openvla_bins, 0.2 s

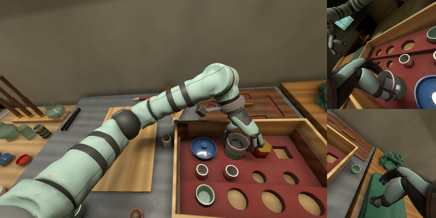R 516 99 226, 14 72 68, 41 -67 62, 46, tips 13 10 104, 18 69 105, 3 69 105. L 225 100 405, 14 72 68, -70 -42 58, 54, tips 14 -1 105, 17 -67 105, 3 -68 105. Base. Head 25 28. Camera 466, -13 -72 -69

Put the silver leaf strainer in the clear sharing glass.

128 128 128 128 128 128 145 128 128 128 128 128 128 128 128 128 130 131 132 129 130 126 123 127 128 128 128 128 128 128 128 128 128 128 128 128 128
